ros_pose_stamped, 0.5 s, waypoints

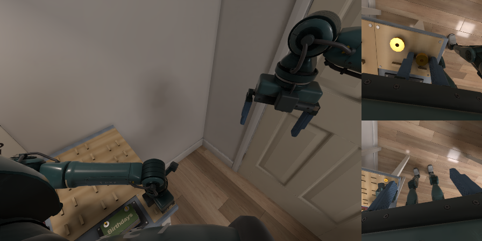R 464 -74 336, 0 0 -100, 0 -100 0, 110. L 299 176 15, 0 0 -100, -49 -87 0, 34. Base. Head 20 43. Camera 107 29 629, 69 25 -68, 34 -94 0
right_pose: {position: {x: 0.4637, y: -0.0740, z: 0.3356}, orientation: {x: 1.000, y: 0.000, z: 0.000, w: 0.000}}
right_gripper: {position: 0.1100}
left_pose: {position: {x: 0.2991, y: 0.1756, z: 0.0151}, orientation: {x: -0.968, y: 0.252, z: -0.002, w: 0.000}}
left_gripper: {position: 0.0340}
base: {forward: 0.0000, left: 0.0000, turn_left: 0.000}
head: {pan: 0.352, tilt: 0.751}

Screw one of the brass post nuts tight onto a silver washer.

right_pose: {position: {x: 0.4638, y: -0.0741, z: 0.3348}, orientation: {x: 1.000, y: 0.000, z: 0.000, w: 0.000}}
left_pose: {position: {x: 0.2991, y: 0.1758, z: 0.0153}, orientation: {x: -0.967, y: 0.253, z: 0.000, w: 0.005}}
left_gripper: {position: 0.0000}
base: {forward: 0.0002, left: 0.0003, turn_left: -0.001}
head: {pan: 0.349, tilt: 0.750}
